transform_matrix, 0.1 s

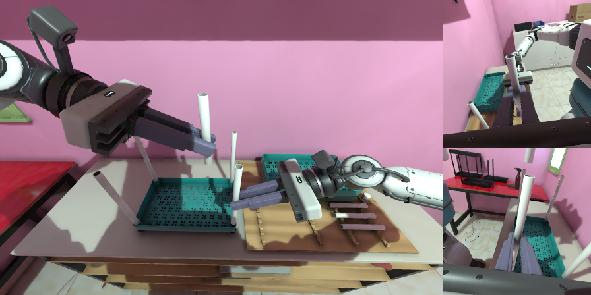R 353 -37 180, 1 90 -43, 100 -1 0, 13. L 354 25 360, -1 -91 -42, -100 1 1, 13. Base. Head 0 40. Camera 155 0 517, 77 0 -64, 0 -100 0
right matrix: 0.009 1.000 0.012 0.353 0.427 -0.015 0.904 -0.037 0.904 -0.003 -0.427 0.180; gripper: 0.013
left matrix: 0.000 -1.000 -0.012 0.354 -0.420 0.011 -0.908 0.025 0.908 0.005 -0.420 0.360; gripper: 0.013
base: 0.000 0.000 0.000
head: 0.001 0.691

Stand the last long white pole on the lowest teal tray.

right matrix: 0.009 1.000 0.012 0.353 0.427 -0.015 0.904 -0.036 0.904 -0.003 -0.427 0.176; gripper: 0.000
left gripper: 0.000
